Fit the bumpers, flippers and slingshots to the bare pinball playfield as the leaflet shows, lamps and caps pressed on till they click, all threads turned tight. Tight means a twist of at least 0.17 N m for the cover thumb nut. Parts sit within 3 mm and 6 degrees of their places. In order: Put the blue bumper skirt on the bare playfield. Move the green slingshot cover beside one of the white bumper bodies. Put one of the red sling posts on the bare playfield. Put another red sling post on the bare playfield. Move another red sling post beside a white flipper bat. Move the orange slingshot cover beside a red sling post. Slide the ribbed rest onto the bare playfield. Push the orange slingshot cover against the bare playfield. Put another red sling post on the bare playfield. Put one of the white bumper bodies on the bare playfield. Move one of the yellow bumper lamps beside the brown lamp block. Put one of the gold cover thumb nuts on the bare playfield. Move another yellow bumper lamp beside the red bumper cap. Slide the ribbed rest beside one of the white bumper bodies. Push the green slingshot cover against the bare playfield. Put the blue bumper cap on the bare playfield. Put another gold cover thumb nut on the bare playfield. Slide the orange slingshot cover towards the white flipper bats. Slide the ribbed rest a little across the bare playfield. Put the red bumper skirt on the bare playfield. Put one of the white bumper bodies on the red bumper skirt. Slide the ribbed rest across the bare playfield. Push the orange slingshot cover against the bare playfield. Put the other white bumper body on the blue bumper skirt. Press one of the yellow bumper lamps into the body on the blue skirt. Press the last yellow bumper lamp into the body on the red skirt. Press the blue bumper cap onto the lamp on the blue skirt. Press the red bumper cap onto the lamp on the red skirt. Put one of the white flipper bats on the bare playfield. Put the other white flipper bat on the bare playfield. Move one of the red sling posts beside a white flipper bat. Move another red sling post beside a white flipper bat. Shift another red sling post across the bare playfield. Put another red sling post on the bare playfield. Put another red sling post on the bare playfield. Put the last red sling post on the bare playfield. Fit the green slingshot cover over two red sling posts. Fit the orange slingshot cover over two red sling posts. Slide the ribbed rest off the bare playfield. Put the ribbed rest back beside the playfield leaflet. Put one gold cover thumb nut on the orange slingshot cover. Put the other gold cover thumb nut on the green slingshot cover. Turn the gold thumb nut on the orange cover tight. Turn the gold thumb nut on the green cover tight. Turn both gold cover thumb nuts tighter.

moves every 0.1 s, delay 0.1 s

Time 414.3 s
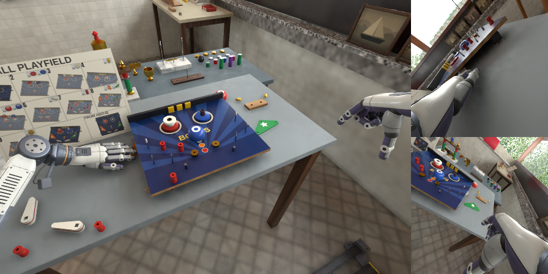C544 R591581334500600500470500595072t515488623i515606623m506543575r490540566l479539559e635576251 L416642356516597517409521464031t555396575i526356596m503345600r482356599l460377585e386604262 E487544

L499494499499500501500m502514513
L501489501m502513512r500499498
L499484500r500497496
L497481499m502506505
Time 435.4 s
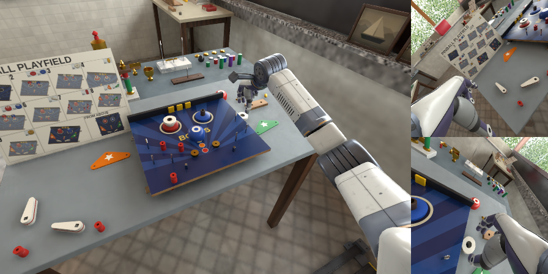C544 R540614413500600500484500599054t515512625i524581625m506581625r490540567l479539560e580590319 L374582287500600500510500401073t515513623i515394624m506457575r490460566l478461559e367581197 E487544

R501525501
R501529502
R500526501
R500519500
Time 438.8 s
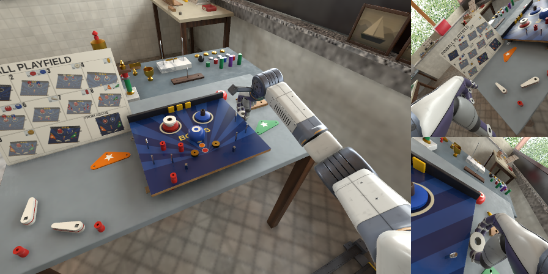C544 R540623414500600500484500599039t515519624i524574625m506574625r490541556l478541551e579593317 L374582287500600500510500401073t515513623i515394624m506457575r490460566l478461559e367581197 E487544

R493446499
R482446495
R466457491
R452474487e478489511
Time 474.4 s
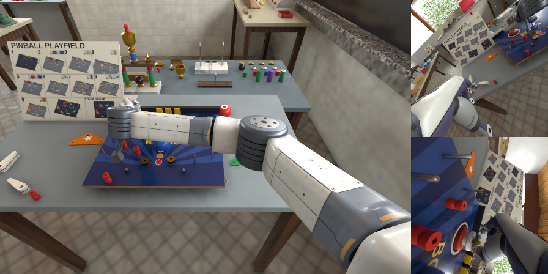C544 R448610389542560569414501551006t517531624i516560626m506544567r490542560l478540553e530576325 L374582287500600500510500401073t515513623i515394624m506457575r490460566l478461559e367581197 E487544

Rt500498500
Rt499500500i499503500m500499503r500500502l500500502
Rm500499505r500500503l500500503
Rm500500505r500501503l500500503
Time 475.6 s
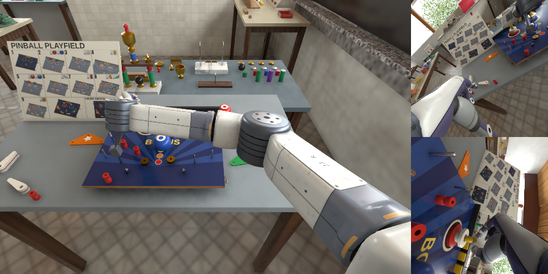C544 R449604389541560569414501551009t515530624i515564626m507543574r490541565l479539559e530573326 L374582287500600500510500401073t515513623i515394624m506457575r490460566l478461559e367581197 E487544

Rl500500501
hold
Rt500505500i501493500
hold
Ri501493499
Rt500504500i501493499
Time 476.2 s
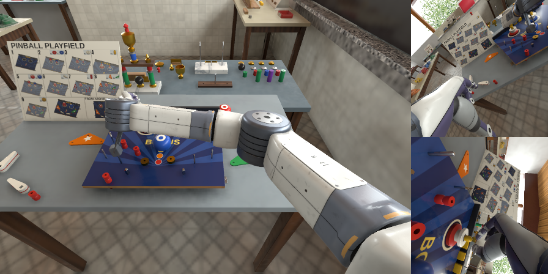C544 R449604389541560569414501551001t515534624i516557625m506543574r490540566l478539560e530574326 L374582287500600500510500401073t515513623i515394624m506457575r490460566l478461559e367581197 E487544

Rt500504500i500494500
Rt500504500
Rt500504500i500497500
Rt500504500
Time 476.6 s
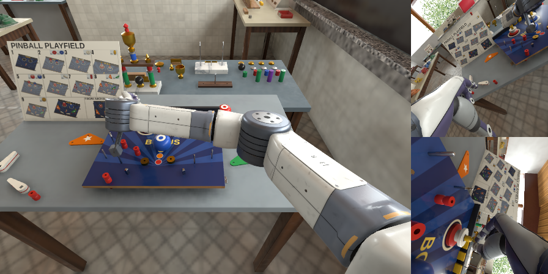C544 R449604389541560569414501551000t515538624i516552626m506543574r490540566l478539560e530574326 L374582287500600500510500401073t515513623i515394624m506457575r490460566l478461559e367581197 E487544

Rt499505500
Rt500504498i501494498
Rt500505498i501493498m500500497r500500497l501500497
R500502500i501494498
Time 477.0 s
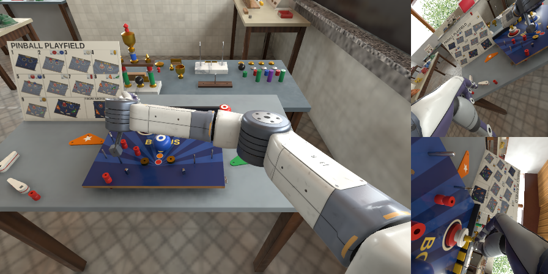C544 R449604389541560569414501551000t515540624i517551626m506543573r490540564l479539558e530574326 L374582287500600500510500401073t515513623i515394624m506457575r490460566l478461559e367581197 E487544

R500505500m500500497r500500497
R500508500m500500497r500501498l500500498
R500509500t500504499i500499499m500500498
R500510500t500504499m500500501r500500501l500500501
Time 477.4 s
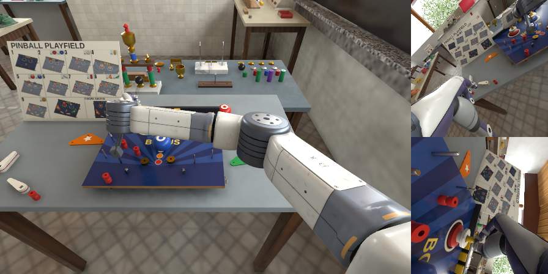C544 R449606390541559569414500551000t515539625i517549625m507544569r490541562l479540556e530575326 L374582287500600500510500401073t515513623i515394624m506457575r490460566l478461559e367581197 E487544

R501513500t500504499
R501515501t500504499i501500500m500500502r500500502
R501516501m500500502l500500501
R501516501r500500501
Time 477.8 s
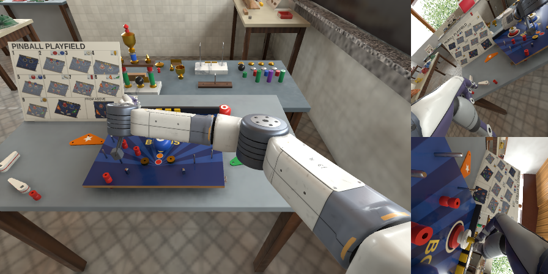C544 R448607390541559570414499551000t514539625i517552626m506543572r490541564l479539558e530576326 L374582288500600500510500401073t515513623i515394624m506457575r490460566l478461559e367581198 E487544

Rt502509497i502490496m499500500
Rm500500499r500500499l500500499
R503512501i502489496m500500498
R503507501t502509497
R503501501
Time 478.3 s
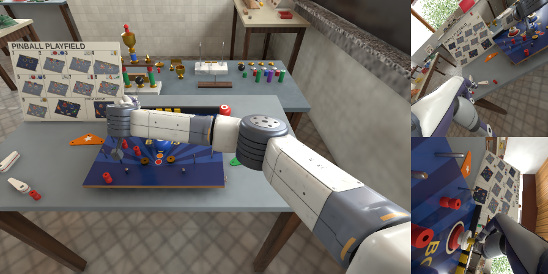C544 R448607390541559570414499551000t513540624i517551625m506543571r490541563l478539557e530576326 L374582288500600500510500401073t515513623i515394624m506457575r490460566l478461559e367581198 E487544

R503494501t502509498
R501489498r500500499
R494491485e494491501
R486497474t501504499i499502501m500500501r500500501l501500501e489487500
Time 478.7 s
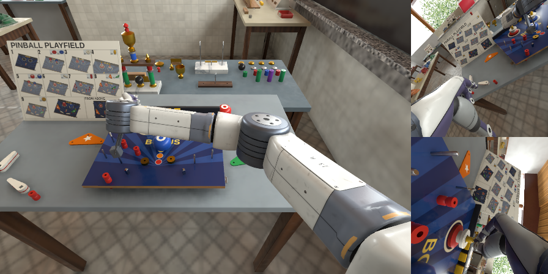C544 R449604389541560569414501551000t513538625i518547624m506543571r490540563l478539557e530573326 L374582287500600500510500401073t515513623i515394624m506457575r490460566l478461559e367581197 E487544

R486501477i499503501m500500502r500500502e490490499
Rm500500503r500500503l500500502
Rt502511497i501493498m500500502l500500501
Rt503514496i502488496m500500499r500500499l500500499
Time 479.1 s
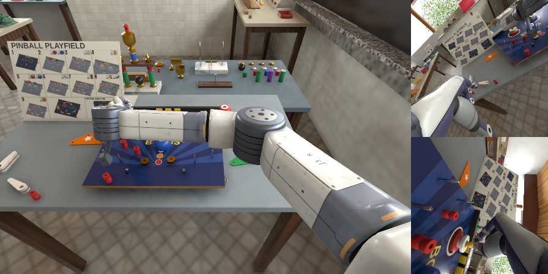C544 R445604382541560569414501551000t514539625i517551625m506543573r490540565l479539559e527571326 L374582287500600500510500401073t515513623i515394624m506457575r490460566l478461559e367581197 E487544

Rt502512496i501490496m500500497r500500497l500500498
Rt501503499i500499500m500500497l500500498
Rt502504498i501498499
Rt502505498i501496499
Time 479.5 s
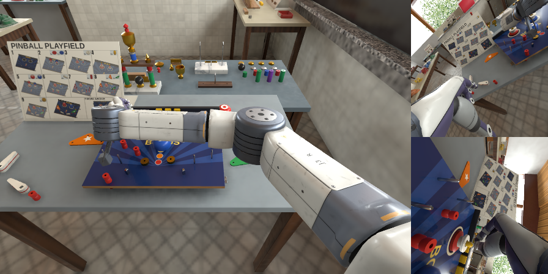C544 R445604382541560569414501551000t513541625i517552626m506543570r491540563l478539557e527571326 L374582287500600500510500401073t515513623i515394624m506457575r490460566l478461559e367581197 E487544

Rt502503499i501500500
Rt501490502i500515503m499499512
Rt500473503i501536503m498512537r499500501
Rt500461501i504549500m499541551r500500502l501500501
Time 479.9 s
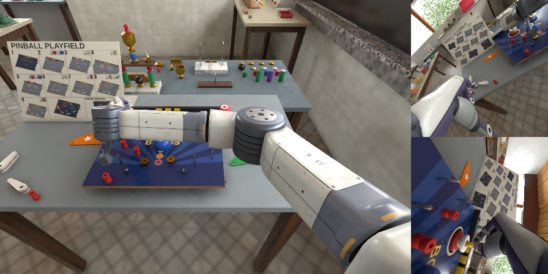C544 R445604382541560569414501551000t514535625i518556627m506542578r491540562l478539557e527571325 L374582287500600500510500401073t515513623i515394624m506457575r490460566l478461559e367581197 E487544

Rt501462498i505544496m501563539r500500502l500500502
Rt501471495i505526495r500500502
Ri503510497r500500502l500500502
Rt500493498m500507499
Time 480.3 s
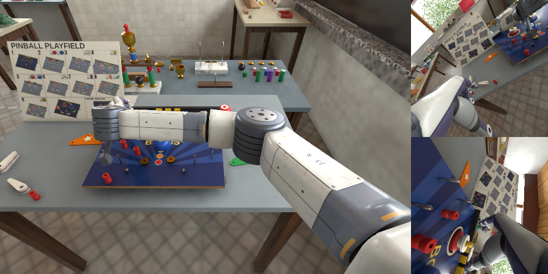C544 R445604382541560569414501551096t515491624i523605625m506602626r490540565l478539558e527571325 L374582287500600500510500401073t515513623i515394624m506457575r490460566l478461559e367581197 E487544

Rm500502500
hold
R500499500t500512502i500493501m500492500
R500493500i500488501m500488500
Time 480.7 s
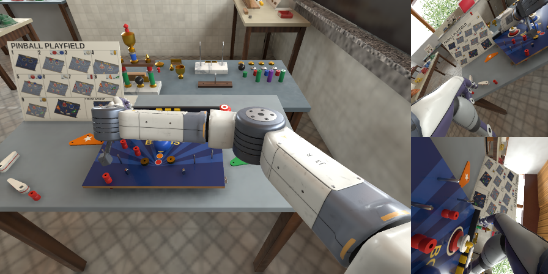C544 R445604382541560569414501551096t515490624i524604625m506604625r490540566l479539559e527571325 L374582287500600500510500401073t515513623i515394624m506457575r490460566l478461559e367581197 E487544

R502486498499500500500t500513501i500489500m500488500
R508480495494500503500t500509500i500494499m500489500
R515478492487500507500t500502499m500495500
R521483491479500512500t500503500i500496500m500496500
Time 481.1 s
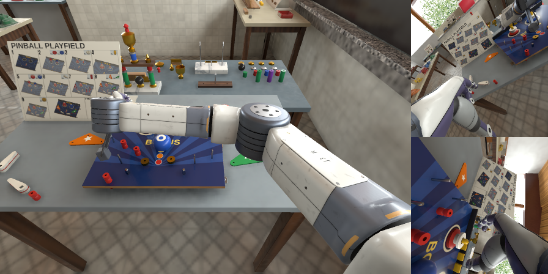C544 R448597380537569562414501551072t515503624i523592626m506590625r490540566l479539559e531569327 L374582287500600500510500401073t515513623i515394624m506457575r490460566l478461559e367581197 E487544

R524490490474501516500t500504500i500497500
R527496488470501518500t500513500i500494500m500494499r500500498l500500498
R528497487469500518500t500503500i500499500m500498500r499500500l501500500e539512503
R529499488469500518500t500497500i500499500m500501500r500500501l500500501e538513501
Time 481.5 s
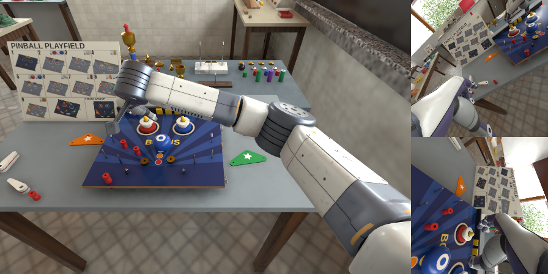C544 R456596374520592534414500551059t515512625i523587626m506585625r490540565l479539558e545572329 L374582287500600500510500401073t515513623i515394624m506457575r490460566l478461559e367581197 E487544

R527502489471500517500
R523512490476501514500
R517520492483501509500
R509523495491500505500
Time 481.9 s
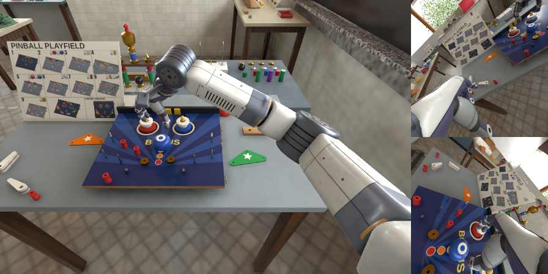C544 R465600369501600503414500552066t515506625i523588626m506588625r490540566l478539560e557579327 L374582287500600500510500401073t515513623i515394624m506457575r490460566l478461559e367581197 E487544

R503519498
hold
R500504500
hold
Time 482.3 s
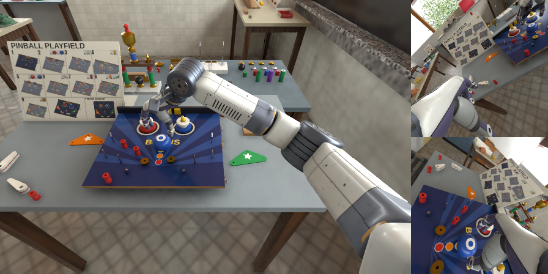C544 R466605368500600500414500551067t515506625i523588626m506588625r490540566l478539560e559582326 L374582287500600500510500401073t515513623i515394624m506457575r490460566l478461559e367581197 E487544

hold
R499507500
R499514499500500499500
R499525499
R499529500
R500527500
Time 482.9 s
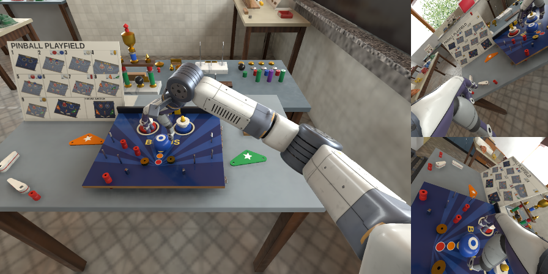C544 R465613368500600500414500551067t515506625i523588626m506588625r490540566l478539560e559586325 L374582287500600500510500401073t515513623i515394624m506457575r490460566l478461559e367581197 E487544

R500519500
hold
R500503500
hold
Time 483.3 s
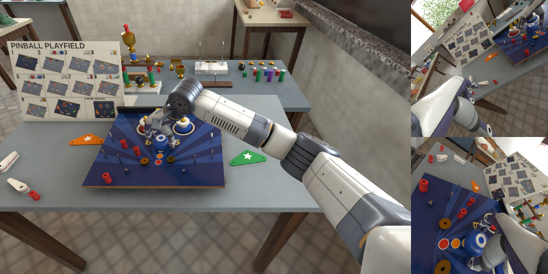C544 R465618368500600500414500551067t515506625i523588626m506588625r490540566l478539560e559589324 L374582287500600500510500401073t515513623i515394624m506457575r490460566l478461559e367581197 E487544

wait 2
Rt500504500i500496500m500495500
hold
Rt500504500i500496500m500495500
Rt500504500i500496500m500495500
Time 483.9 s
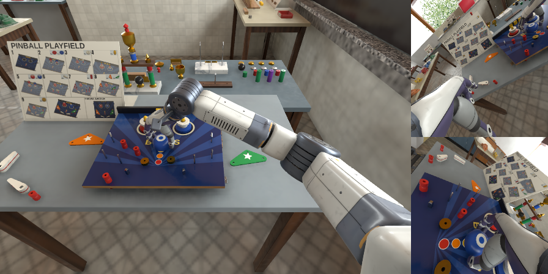C544 R465618368500600500414500551059t515509625i523584626m506583625r490540566l478539560e559589324 L374582287500600500510500401073t515513623i515394624m506457575r490460566l478461559e367581197 E487544

Rt500504500i500495500m500495500
Rt500504500i500495500m500495500
Rt500499500i500495500m500501500
Rt500506500i500498500m500498500r500500499l501500499
Rt501518498i500494499m500493498r500500497l501500497
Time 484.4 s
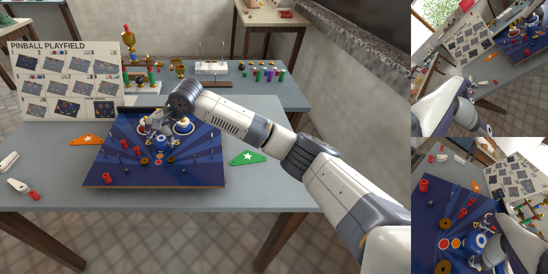C544 R465618368500600500414500551054t515510625i524579626m506580625r490540566l478539560e559589324 L374582287500600500510500401073t515513623i515394624m506457575r490460566l478461559e367581197 E487544

Rt502529495i499489498m500487497
Rt502529494i499486498m500486497r500500497l501500497
Rt502530493i498484497m500484496r500500497l500500497
hold
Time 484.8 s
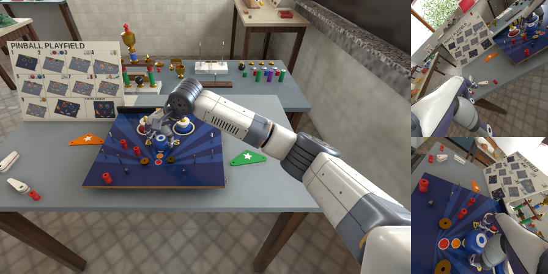C544 R465618368500600500414500551050t515514624i524579625m506579625r490540563l479539556e559589324 L374582287500600500510500401073t515513623i515394624m506457575r490460566l478461559e367581197 E487544

Rr500500497l500500498
Rr500500497l500501498
hold
Rr499501497l500501498
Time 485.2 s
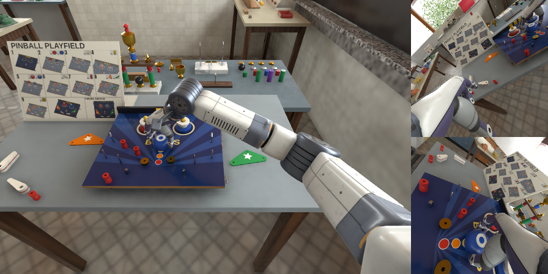C544 R465618368500600500414500551050t515513624i524579625m506579625r491540559l479540553e559589324 L374582287500600500510500401073t515513623i515394624m506457575r490460566l478461559e367581197 E487544

R500498500
R500495500
R500488500r500501499l500501499
R501480500
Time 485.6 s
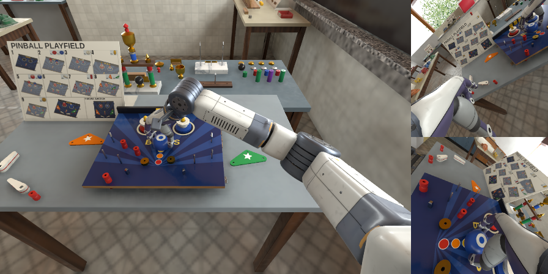C544 R465616368500600500414500551050t515513624i524579625m506579625r490541557l478541552e559588324 L374582287500600500510500401073t515513623i515394624m506457575r490460566l478461559e367581197 E487544

R504465505
R509455512r500502499
R519459526
R529473537
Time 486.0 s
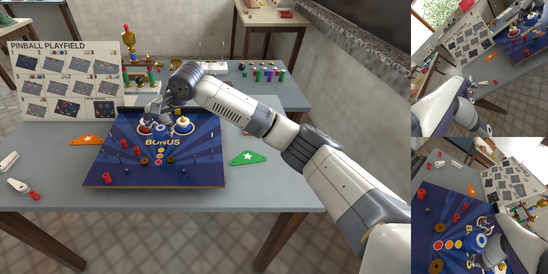C544 R468603371500600500414500551050t515513624i524579625m506579625r490543556l478542551e559580327 L374582287500600500510500401073t515513623i515394624m506457575r490460566l478461559e367581197 E487544

R535489545
R534500544
R523510531
R511515514e505502499
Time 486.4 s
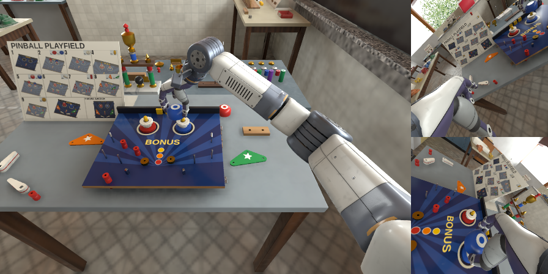C544 R481599387500600500414501551050t515513624i524579625m506579625r490543556l478542551e562577328 L374582287500600500510500401073t515513623i515394624m506457575r490460566l478461559e367581197 E487544

R502512503
R501506500
R500501500
hold
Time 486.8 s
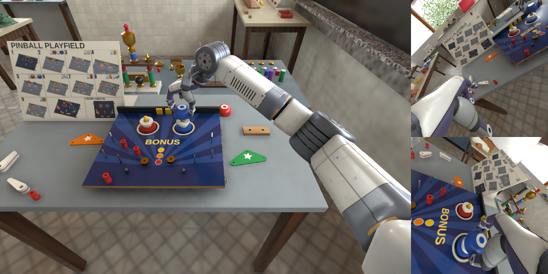C544 R482603389500600500414500551050t515513624i524579625m506579625r490543556l478542551e563577327 L374582287500600500510500401073t515513623i515394624m506457575r490460566l478461559e367581197 E487544

hold
hold
hold
R499500499
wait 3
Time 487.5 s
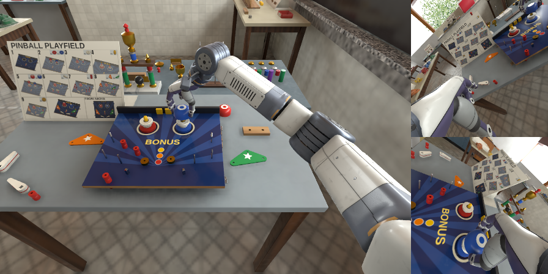C544 R482603389500600500414500551050t515513624i524579625m506579625r490543556l478542551e563578327 L374582287500600500510500401073t515513623i515394624m506457575r490460566l478461559e367581197 E487544

R500500501501500500500
R499500501
R499502501
R500504500
R500507500
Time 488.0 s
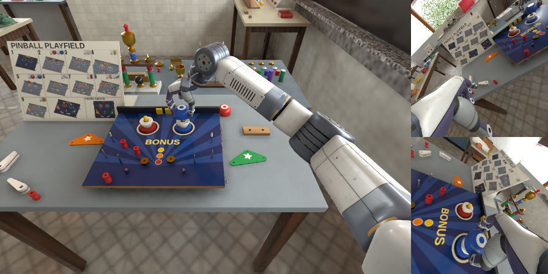C544 R482604389500600501414500551050t515513624i524579625m506579625r490543556l478542551e563578327 L374582287500600500510500401073t515513623i515394624m506457575r490460566l478461559e367581197 E487544

R500509500
R500512500
R500513500
R500511500
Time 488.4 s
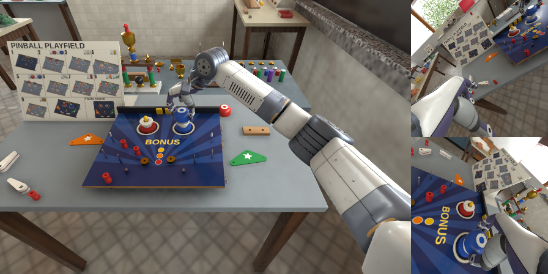C544 R481607389500600501414500551050t515513624i524579625m506579625r490543556l478542551e563580327 L374582287500600500510500401073t515513623i515394624m506457575r490460566l478461559e367581197 E487544

R500508500
R500507500
R500507500
R500507500
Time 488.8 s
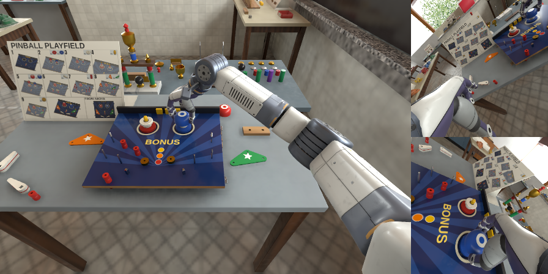C544 R481610389500600501414500551050t515513624i524579625m506579625r490543556l478542551e563581326 L374582287500600500510500401073t515513623i515394624m506457575r490460566l478461559e367581197 E487544

R500509500
R500509500500500500500
hold
hold
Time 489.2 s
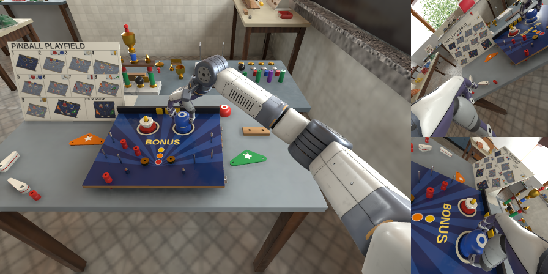C544 R481611390500600502414499551050t515513624i523578625m506578625r490543556l478542551e563582326 L374582288500600500510500401073t515513623i515394624m506457575r490460566l478461559e367581197 E487544

hold
R500504500
R500500500
R500498500
R500496500
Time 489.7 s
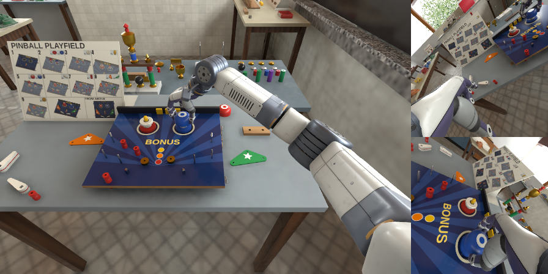C544 R482611389500600501414500551050t515513624i523578625m506578625r490543556l478542551e563581326 L374582287500600500510500401073t515513623i515394624m506457575r490460566l478461559e367581197 E487544

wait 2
Rt502523496i499489498m500489497
Rt501508500i500496500m500496500
Rt500499500i500501500m500501500
Rt500497500i500503500m500503500
Rt500496500i499505500m500505500
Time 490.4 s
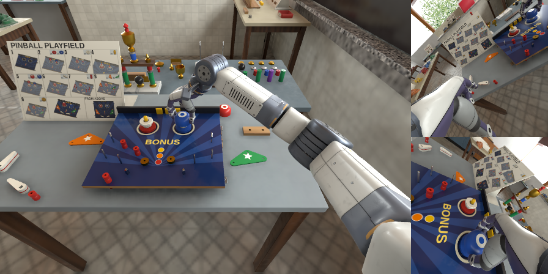C544 R481610389500600501414500551054t515511624i524580625m506580625r490543556l478542551e563581326 L374582287500600500510500401073t515513623i515394624m506457575r490460566l478461559e367581197 E487544

Rt500492500i500509500m500509500r500498504l501498502
Rt500495500i500506500m500506500l501497503
Rt500498500r500498507l500498505
Rr500500504
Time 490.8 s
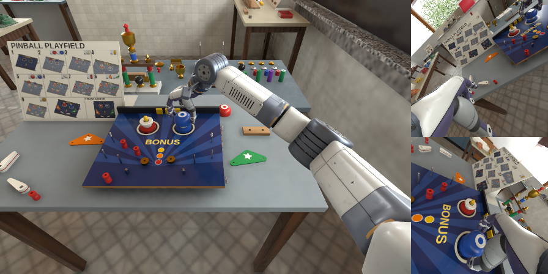C544 R481610390500600501414499551068t515505624i524588625m506588625r490541560l479539554e563581326 L374582287500600500510500401073t515513623i515394624m506457575r490460566l478461559e367581197 E487544

Rt500501500r500500504l500500503
R500499500
R500492500r500500502l501500502
R501482500r500500502
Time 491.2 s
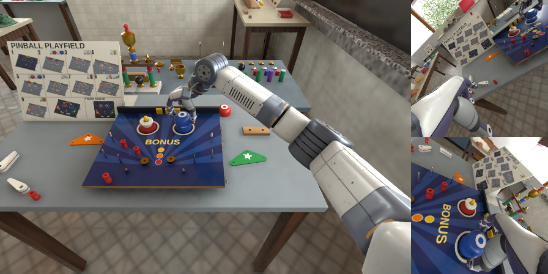C544 R482609390500600501414499551067t515505624i524588625m506588625r490541564l478539557e563581326 L374582287500600500510500401073t515513623i515394624m506457575r490460566l478461559e367581197 E487544

R504467503l500500502
R509458507500502500500r500499501
R516465515500508500500l500500501
R523482521499515500500
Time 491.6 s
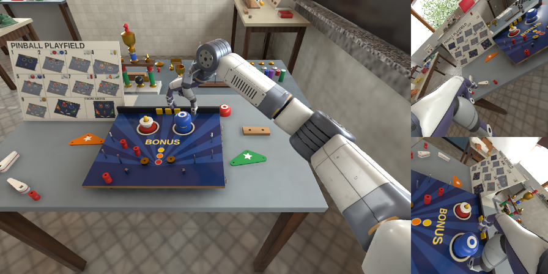C544 R485595392500600502416499554067t515505624i524588625m506588625r490540566l478539560e563574328 L374582287500600500510500401073t515513623i515394624m506457575r490460566l478461559e367581197 E487544

R530495528499520500500
R534499532500521500500e511492500
R536500533500521500500e511491500
R537500533500521500500
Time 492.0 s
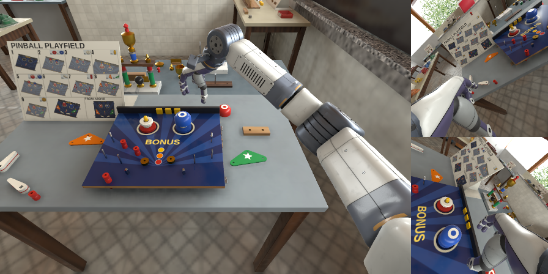C544 R496594402500600501431500573067t515505624i524588625m506588625r490540566l479539560e567571328 L374582287500600500510500401073t515513623i515394624m506457575r490460566l478461559e367581197 E487544

R537500533500521500500
R536501534500521500500
R533502531500521500500
R529505526500520500500
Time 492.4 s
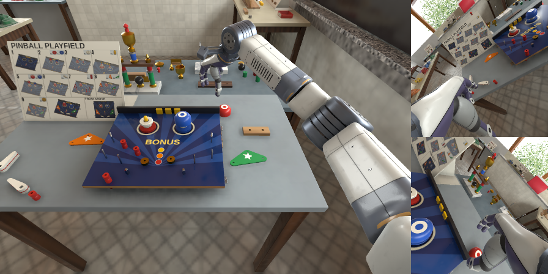C544 R510594415500600500455500589067t515505624i524588625m506588625r490540566l479539560e567568329 L374582287500600500510500401073t515513623i515394624m506457575r490460566l478461559e367581197 E487544

R525515522500517500500
R522525521501513500500
R516539516501507499500
R510547510
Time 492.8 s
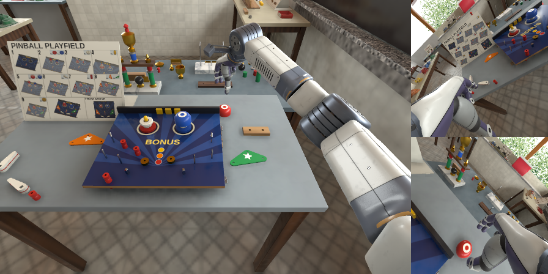C544 R520601424499600500475500597067t515505624i524588625m506588625r490540566l479539560e565569329 L374582287500600500510500401073t515513623i515394624m506457575r490460566l478461559e367581197 E487544

R505543504
R502530501500500500500
R500514500
hold
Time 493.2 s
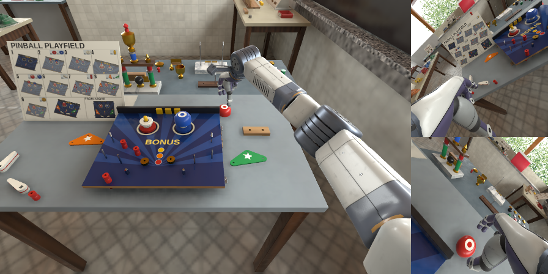C544 R522616425500600500476500597067t515505624i524588625m506588625r490540566l479539560e564575328 L374582287500600500510500401073t515513623i515394624m506457575r490460566l478461559e367581197 E487544

hold
hold
R500507500
R500515501
R500525501
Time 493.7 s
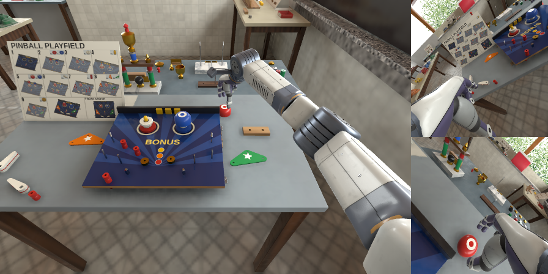C544 R522618425500600500476500597067t515505624i524588625m506588625r490540566l479539560e564576328 L374582287500600500510500401073t515513623i515394624m506457575r490460566l478461559e367581197 E487544

R500529501501500501500
R501526500
R501518500
R500508500
